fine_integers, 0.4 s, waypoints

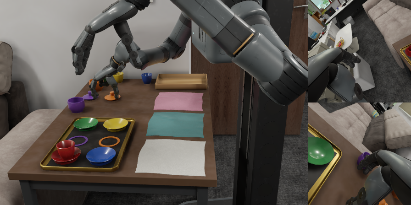R 474 -156 91, -3 -12 -99, 96 -28 1, 72, tips 17 3 124, 28 91 125, 6 91 125, -13 40 67. L 415 442 389, 0 0 -100, -100 0 0, 96, tips 17 13 122, 29 -106 123, 6 -107 125, -18 -107 121. Base. Camera 377 1150 584, -7 -92 -38, -99 9 -4
47407,-15623,9140,24519,18307,-1422,7174,1693,271,12362,2759,9086,12470,560,9105,12468,-1312,4041,6665,41549,44209,38882,22209,-22213,8,9600,1688,1270,12194,2906,-10602,12347,560,-10694,12458,-1799,-10700,12100,0,0,0

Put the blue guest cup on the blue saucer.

40291,-30307,8921,25313,17108,-1887,7227,1683,282,12363,2766,9102,12469,560,9121,12469,-1331,4038,6675,41538,44222,38870,22214,-22216,3,9600,1688,1270,12194,2906,-10602,12347,560,-10694,12458,-1799,-10700,12100,-3,-2,-4
